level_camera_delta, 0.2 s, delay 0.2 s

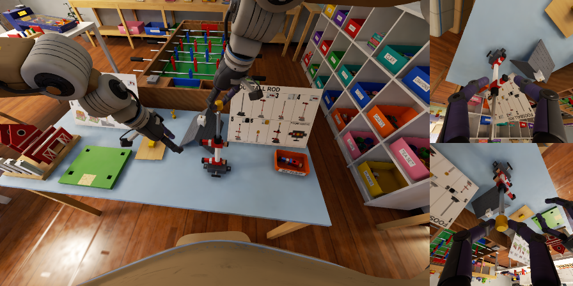R 14 288 365, -22 94 26, -78 0 -63, 17, tips 0 -17 145, 0 16 146. L -128 397 309, 36 90 22, -56 2 83, 44, tips 0 31 146, 0 -30 146. Base. Head -3 52. Camera 678, 0 79 61, 100 0 0

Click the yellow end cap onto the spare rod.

R500513500499500500485t500527486i500461476 L500500500500500500501t500500500i500499500 B500500500
